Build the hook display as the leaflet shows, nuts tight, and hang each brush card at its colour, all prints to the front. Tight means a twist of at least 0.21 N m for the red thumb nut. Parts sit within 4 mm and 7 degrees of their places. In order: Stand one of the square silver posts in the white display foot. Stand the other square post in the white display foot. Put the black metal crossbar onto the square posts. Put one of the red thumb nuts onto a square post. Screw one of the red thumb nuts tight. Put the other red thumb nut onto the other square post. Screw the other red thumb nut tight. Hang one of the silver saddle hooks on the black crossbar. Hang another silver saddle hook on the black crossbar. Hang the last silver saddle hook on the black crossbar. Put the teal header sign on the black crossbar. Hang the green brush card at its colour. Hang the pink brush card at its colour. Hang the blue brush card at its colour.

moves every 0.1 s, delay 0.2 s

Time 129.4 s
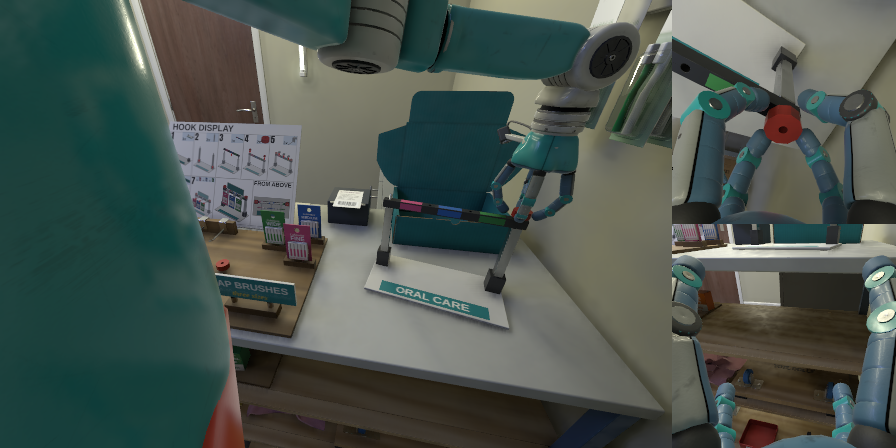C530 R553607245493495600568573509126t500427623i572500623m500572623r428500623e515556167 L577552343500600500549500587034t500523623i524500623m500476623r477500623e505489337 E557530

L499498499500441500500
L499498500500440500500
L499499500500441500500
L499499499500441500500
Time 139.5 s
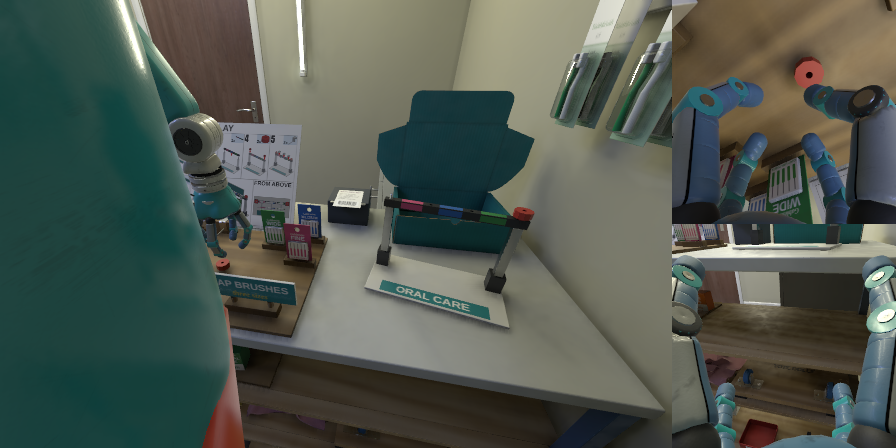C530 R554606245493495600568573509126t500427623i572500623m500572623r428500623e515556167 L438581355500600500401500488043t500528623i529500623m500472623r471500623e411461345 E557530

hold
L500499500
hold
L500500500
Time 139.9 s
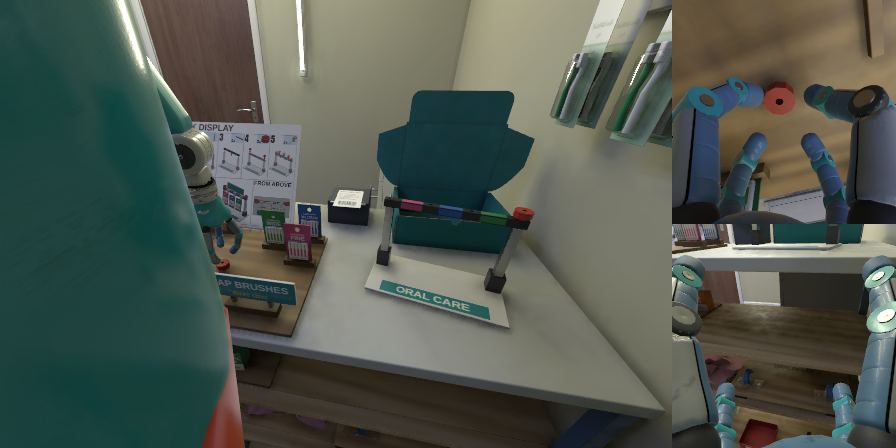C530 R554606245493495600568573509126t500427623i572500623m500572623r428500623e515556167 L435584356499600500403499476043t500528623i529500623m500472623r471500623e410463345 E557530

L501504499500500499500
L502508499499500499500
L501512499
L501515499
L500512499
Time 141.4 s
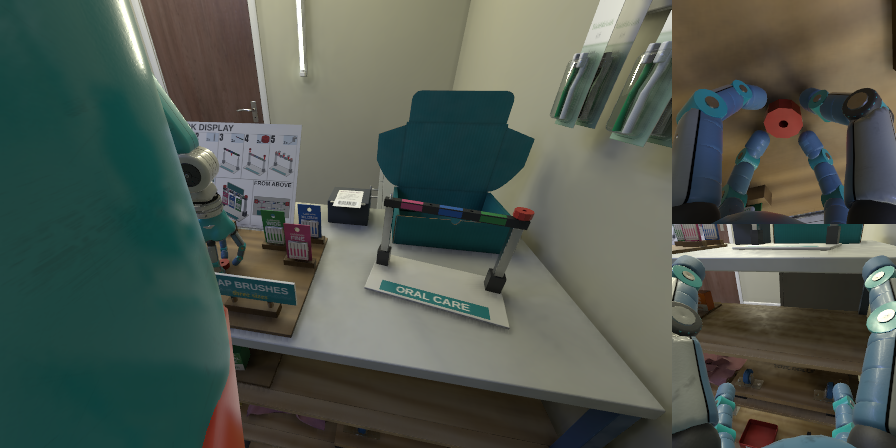C530 R554606245493495600568573509126t500427623i572500623m500572623r428500623e515556167 L435592356500600499403500476032t500522623i524500623m500477623r476500623e411471346 E557530

Lt500476484i467500475m500534474r532500476
L500497500t500475483i466500474m500535473r533500475
L500492500
L504483499500495500500
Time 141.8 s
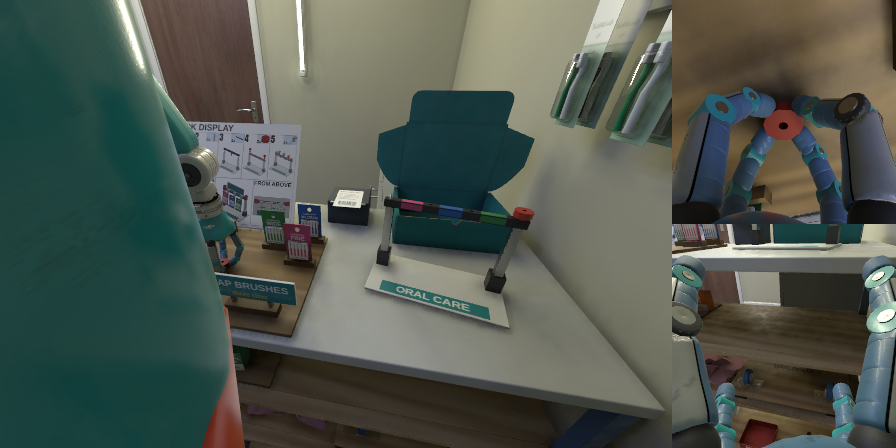C530 R554606245493495600568573509126t500427623i572500623m500572623r428500623e515556167 L435592356500600499403500476021t500517622i517500621m500483622r483500621e411470346 E557530

L510474499500487500500
L520466499501477500500
L532460499502466501500
L541458499502459501500
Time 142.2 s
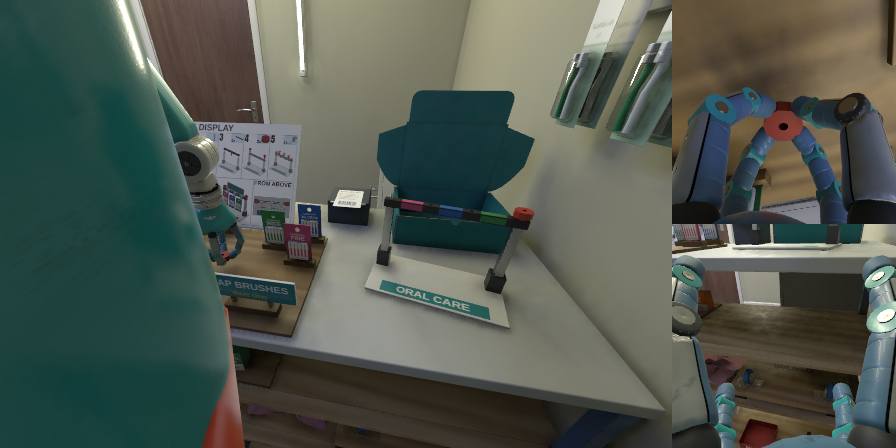C530 R554606245493495600568573509126t500427623i572500623m500572623r428500623e515556167 L438583356500600500407499463021t500517622i517500621m500483622r484500621e411462345 E557530

L547460499501456500500
L551464500501457500500
L554466500501457500500
L554469500501459499500
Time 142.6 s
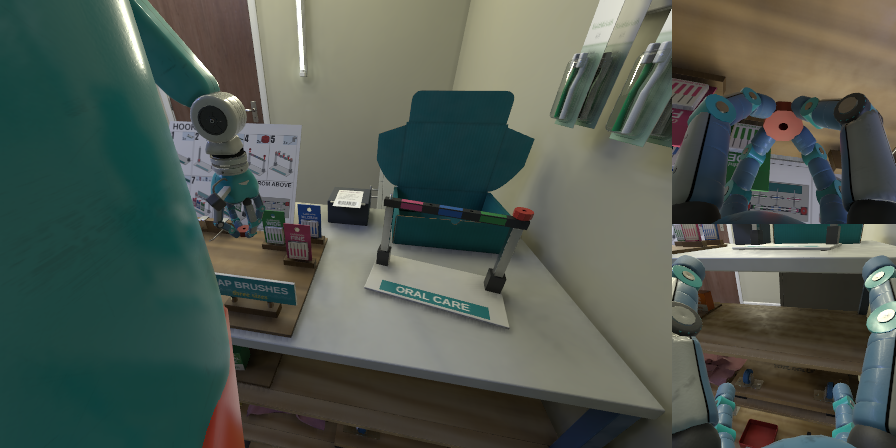C530 R553606245493495600568573509126t500427623i572500623m500572623r428500623e515556167 L454568356498600502438500421021t500517622i517500621m500483622r484500621e412457344 E557530

L556472501501459499500e520519515
L557475502501459499500
L559477502501459498500
L560480503500458498500
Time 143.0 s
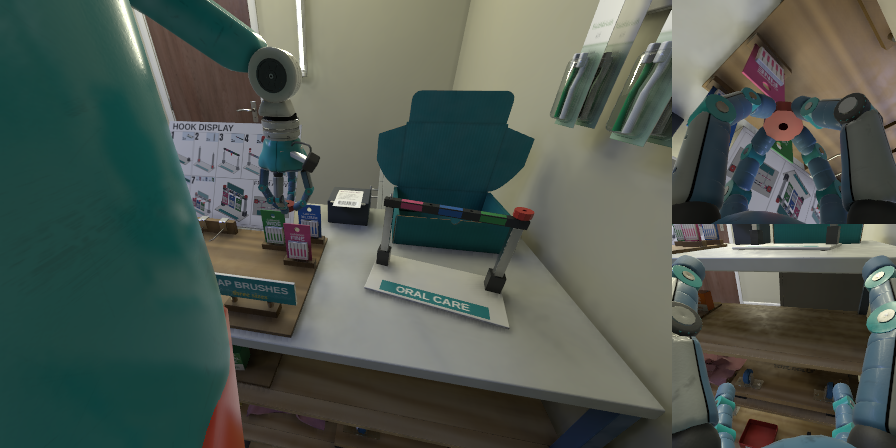C530 R554606245493495600568573509126t500427623i572500623m500572623r428500623e515556167 L481553356496600502504502400021t500517622i517500621m500483622r484500621e422466351 E557530

L560483504500458498500
L558488506499457498500
L555493507499457498500
L545496506499463498500
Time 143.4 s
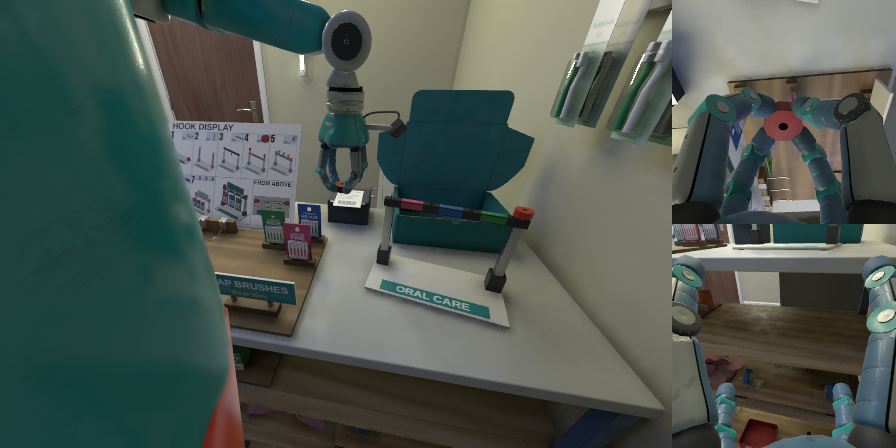C530 R554606245493495600568573509126t500427623i572500623m500572623r428500623e515556167 L507545358497600501562502422021t500517622i517500621m500483622r484500621e440478357 E557530

L531498505499474498500
L518499503500484499500e518502500
Lt500480488i473500483m500528482r526500484
L501499500t500483490i476500486m500525485r523500487
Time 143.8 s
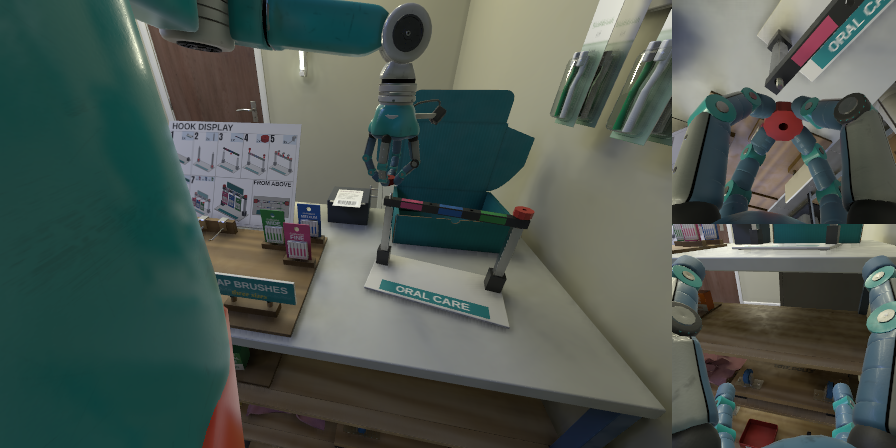C530 R553606245493495600568573509126t500427623i572500623m500572623r428500623e514556167 L524544361500600498590500457021t500517622i517500621m500483622r484500621e452483358 E557530

hold
Lr523500486
L499500500
L499504501
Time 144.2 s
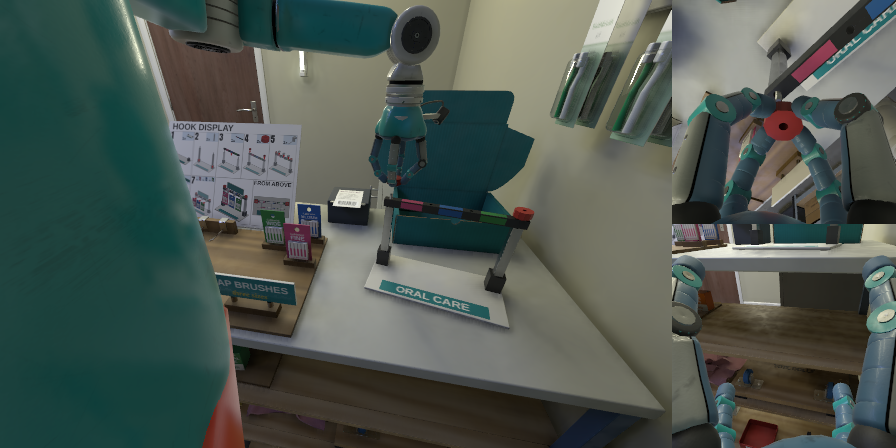C530 R553606245493495600568573509126t500427623i572500623m500572623r428500623e515556167 L526545361500600499593500462021t500517622i517500621m500482622r483500622e454482358 E557530

L499507502501500500500
L499508502
L499506501
L499503500
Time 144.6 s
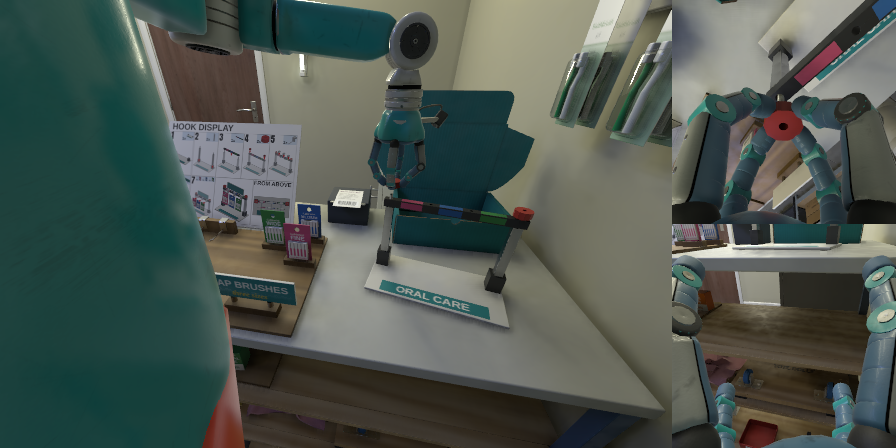C530 R554606245493495600568573509126t500427623i572500623m500572623r428500623e515556167 L526547362500600499593500462021t500517622i517500622m500482622r483500622e454484358 E557530

L500503500
L500504500
L499505500500500501500
L499504500
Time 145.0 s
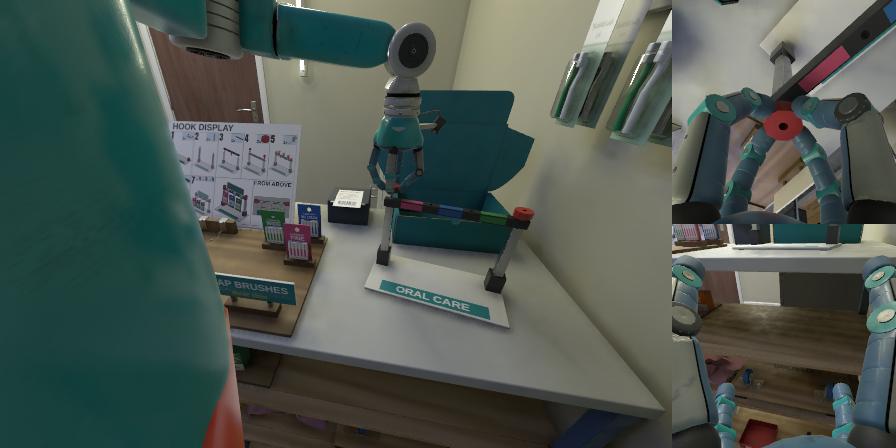C530 R554606245493495600568573509126t500427623i572500623m500572623r428500623e515556167 L526549362500600499593500462021t500517622i517500622m500482622r483500622e454484358 E557530

L500502499
hold
Lt500480488i472501483m500529482r527501483
Lt500477485i469501479m500532478r530501479
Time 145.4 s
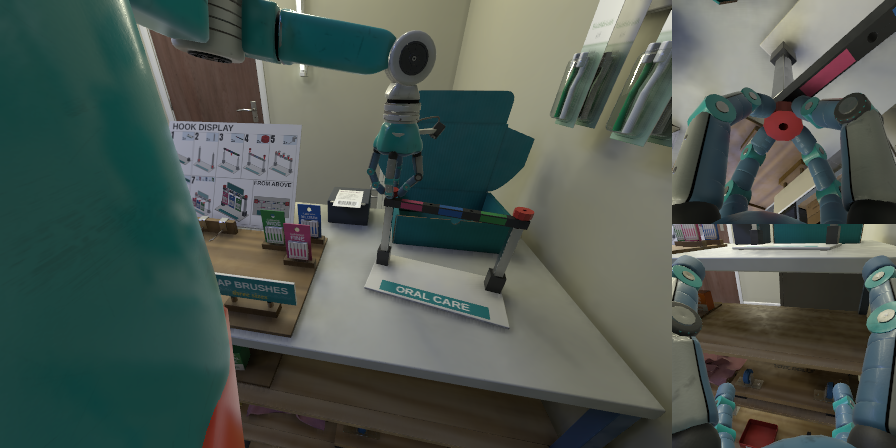C530 R554606245493495600568573509126t500427623i572500623m500572623r428500623e515556167 L526551362499600499593501462021t500517622i517500621m500482622r483500621e455485358 E557530

Lt500475483i467500476m500534474r532500476
L499500500500513500500
L499500500500536500500
L499500500500553500500
L500500500500557499500
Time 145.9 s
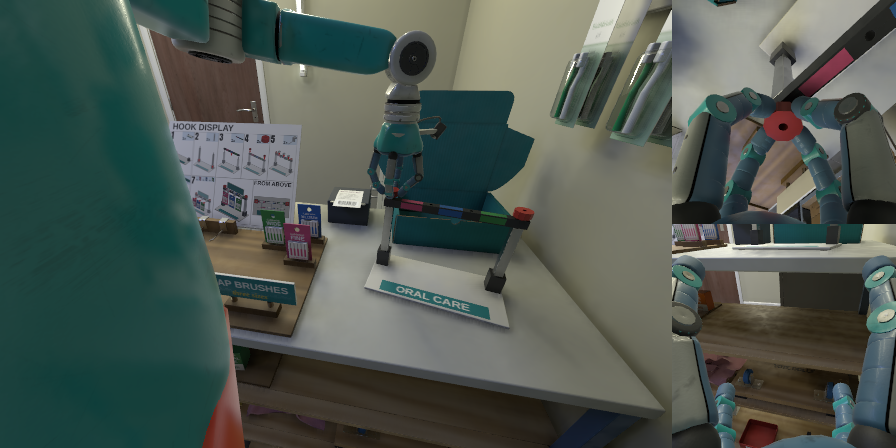C530 R553606245493495600568573509126t500427623i572500623m500572623r428500623e515556167 L526551362499600499590501456020t500517621i517500621m500483622r484500621e455485358 E557530

L500500500500559499500
L500500499500559500500e500497500
L500500499500559500500
L500500500500558500500
